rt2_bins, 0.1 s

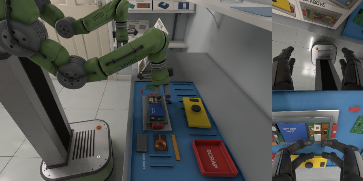R 504 -223 59, 20 -5 -98, 22 98 0, 18, tips 19 -17 131, 18 17 131, -18 17 131, -18 -17 131. L 372 122 125, 0 0 -100, 0 -100 0, 126, tips 18 74 147, 18 -74 147, -18 -74 147, -18 74 147. Base. Camera 288 -692 465, 16 79 -59, 98 -20 0

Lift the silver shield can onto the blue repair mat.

0 128 128 125 128 128 128 216 128 128 128 128 128 128 128 128 128 128 126 128 128 128 128 128 128 128 0 128 128 128 128 128 128 128 128 128 128 128 128 128 128 128
